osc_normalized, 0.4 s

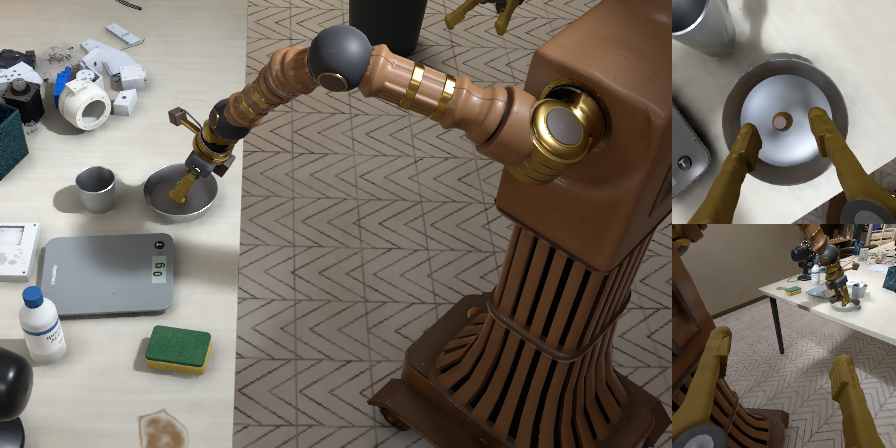R 379 -83 235, -12 97 -21, 93 4 -36, 100. L 584 474 48, 41 17 -89, 39 -92 0, 50. Camera -386 1235 1289, 42 -52 -74, -73 -68 6

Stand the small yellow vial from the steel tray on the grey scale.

[0.000, 0.000, 0.000, 0.000, 0.000, 0.000, -1.00, 0.036, 0.019, -0.091, 0.000, 0.000, 0.000, -0.01]
